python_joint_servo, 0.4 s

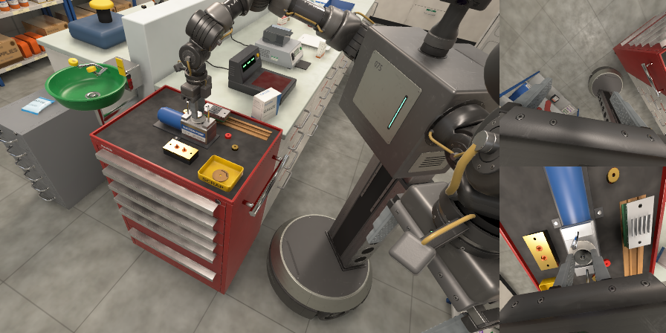R joints 112 20 -128 78 -64 26 6, 615 -246 1000, -1 0 -100, -62 -78 0, 31. L joints -13 141 19 99 -78 48 120, 420 478 1256, 0 0 -100, 0 -100 0, 110. Torso joints 753. Camera 664 564 1576, -22 -66 -72, -97 21 10
right.servo_j([1.949, 0.347, -2.230, 1.369, -1.125, 0.454, 0.106])
right.gripper.move(0.031)
left.servo_j([-0.229, 2.458, 0.333, 1.732, -1.369, 0.838, 2.086])
left.gripper.move(0.110)
torso.move(0.753)

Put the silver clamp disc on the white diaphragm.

right.servo_j([1.931, 0.348, -2.230, 1.367, -1.115, 0.439, 0.109])
right.gripper.move(0.000)
